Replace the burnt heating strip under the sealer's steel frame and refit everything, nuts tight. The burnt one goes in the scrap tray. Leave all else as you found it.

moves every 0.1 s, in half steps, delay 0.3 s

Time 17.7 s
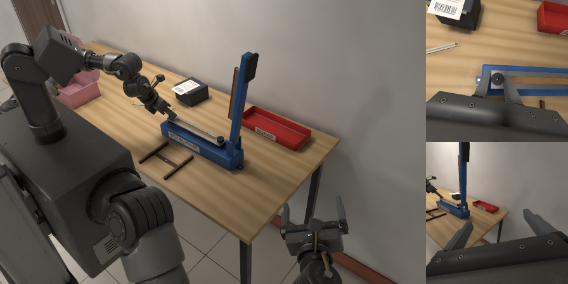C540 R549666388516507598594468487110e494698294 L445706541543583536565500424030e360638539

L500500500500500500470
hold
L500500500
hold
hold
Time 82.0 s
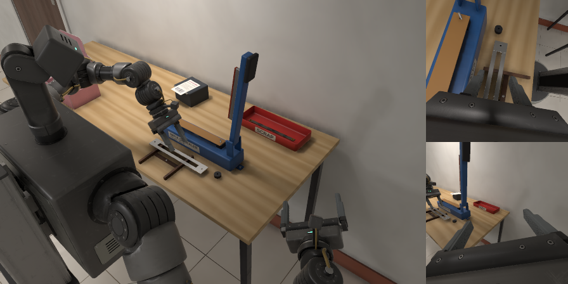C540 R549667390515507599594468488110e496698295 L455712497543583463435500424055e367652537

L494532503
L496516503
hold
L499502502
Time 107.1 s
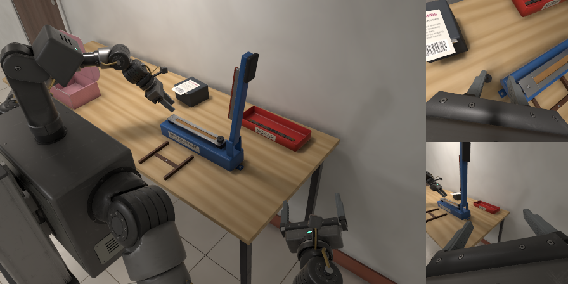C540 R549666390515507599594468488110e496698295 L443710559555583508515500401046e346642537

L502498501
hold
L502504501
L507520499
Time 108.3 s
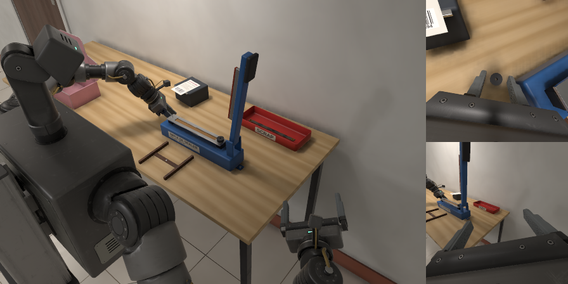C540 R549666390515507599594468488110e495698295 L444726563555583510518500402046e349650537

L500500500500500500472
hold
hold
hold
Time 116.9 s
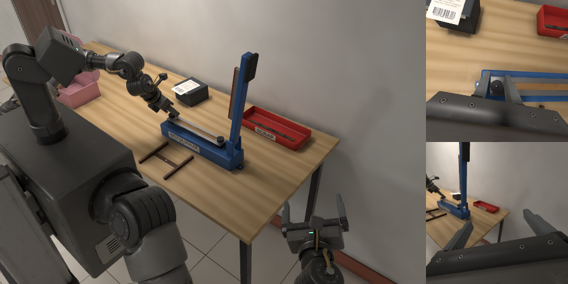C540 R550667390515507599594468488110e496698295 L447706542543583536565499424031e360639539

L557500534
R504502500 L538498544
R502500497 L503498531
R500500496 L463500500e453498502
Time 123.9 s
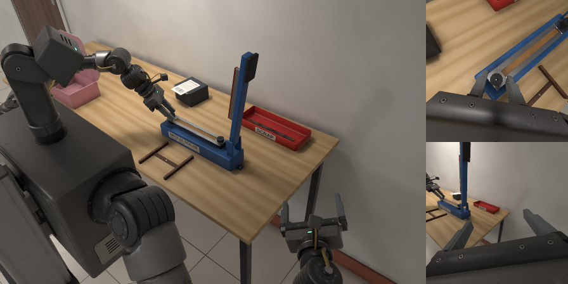C540 R549666390515507599594468488110e496698295 L446705539556583500500500400040e346642537

L437410481
L428412476
L432420478
L445438483
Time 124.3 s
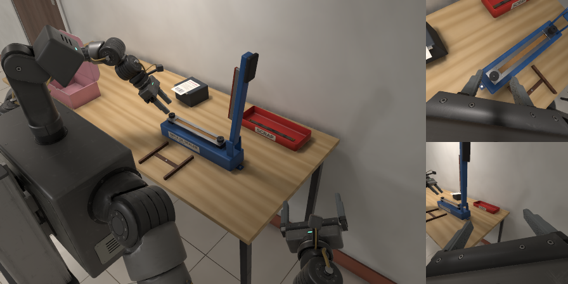C540 R549666390515507599594468488110e495698295 L444696539556583500500500400060e342635536

L463456489
L482478495
L495492497
hold
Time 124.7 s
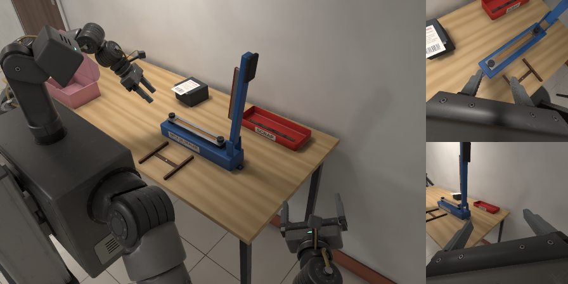C540 R549666390515507599594468488110e495698295 L431680535557582501500500400060e330629533

L500500500
hold
hold
hold
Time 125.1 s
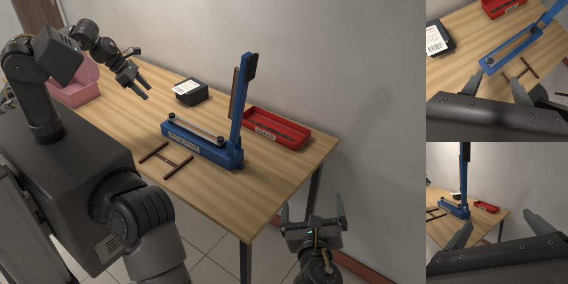C540 R549666390515507599594468488110e496698295 L427676534556583500500500400060e328628532

hold
hold
hold
hold
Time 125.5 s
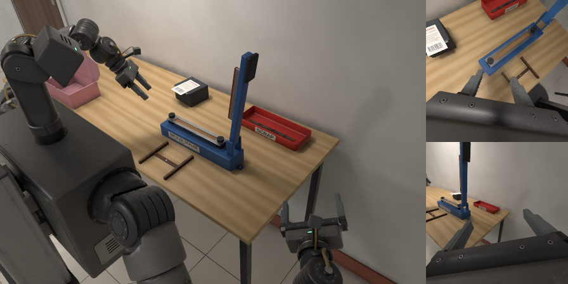C540 R549666390515507599594468488110e496698295 L427676534556583500500500400060e328628532

hold
hold
hold
hold
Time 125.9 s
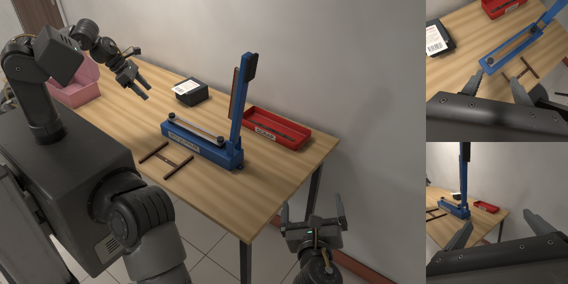C540 R549666390515507599594468488110e496698295 L427676534556583500500500400060e328628532

done
